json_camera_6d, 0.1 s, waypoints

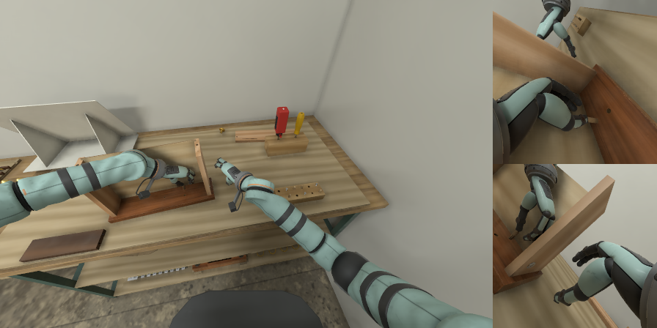R -88 38 634, -38 20 90, -51 -86 -2, 62, tips 12 2 105, 18 76 105, 4 77 105. L -227 69 640, -1 51 86, -92 33 -21, 17, tips 12 -24 104, 18 -54 105, 4 -54 105. Base. Head 0 42. Camera 580, 0 -69 -73
{"right": {"position": [-0.088, 0.038, 0.634], "rotation": [-0.774, 0.467, -0.428, -0.507, -0.862, -0.022], "gripper": 0.062, "thumb": [0.012, 0.002, 0.105], "index": [0.018, 0.076, 0.105], "middle": [0.004, 0.077, 0.105]}, "left": {"position": [-0.227, 0.069, 0.640], "rotation": [0.389, 0.795, -0.465, -0.921, 0.329, -0.208], "gripper": 0.017, "thumb": [0.012, -0.024, 0.104], "index": [0.018, -0.054, 0.105], "middle": [0.004, -0.054, 0.105]}, "base": [0.000, 0.000, 0.000], "head": [-0.001, 0.732]}

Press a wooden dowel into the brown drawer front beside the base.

{"right": {"position": [-0.088, 0.039, 0.634], "rotation": [-0.774, 0.463, -0.431, -0.507, -0.862, -0.015], "gripper": 0.062, "thumb": [0.012, 0.001, 0.105], "index": [0.018, 0.077, 0.105], "middle": [0.004, 0.077, 0.105]}, "left": {"position": [-0.227, 0.070, 0.641], "rotation": [0.389, 0.795, -0.465, -0.921, 0.330, -0.207], "gripper": 0.017, "thumb": [0.013, -0.025, 0.104], "index": [0.018, -0.054, 0.105], "middle": [0.004, -0.054, 0.105]}, "base": [0.000, -0.001, -0.001], "head": [0.002, 0.732]}
